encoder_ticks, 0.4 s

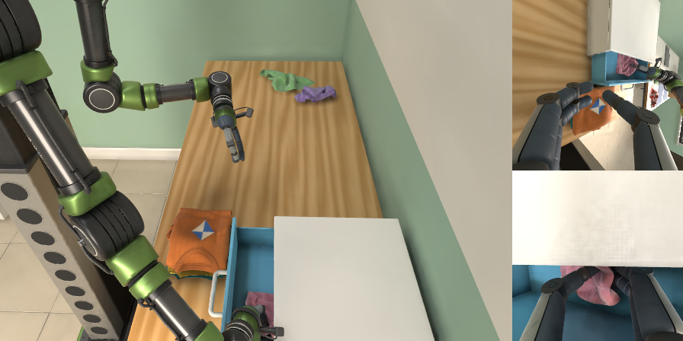R joints 38 19 40 60 -96 34, 502 -334 837, 35 40 -85, 0 -90 -43, 0, tips 0 -5 142, 12 7 145, -12 8 145. L joints 15 -16 106 81 -94 73, 411 99 1018, 29 -62 -73, -7 -78 63, 13, tips 0 15 146, 12 -15 147, -12 -15 146. Torso joints 803. Base. Camera 505 -779 1765, -3 74 -67, 100 3 -1
2479,2266,2505,2736,960,2430,0,0,-5,142,12,7,145,-12,8,145,2217,1871,3250,2970,974,2882,13,0,15,146,12,-15,147,-12,-15,146,803,0,0,2048

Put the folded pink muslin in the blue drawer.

2482,2272,2495,2733,960,2424,48,0,-33,145,12,32,146,-12,30,147,2217,1871,3250,2970,974,2882,13,0,16,146,12,-15,147,-12,-15,146,803,0,0,2048
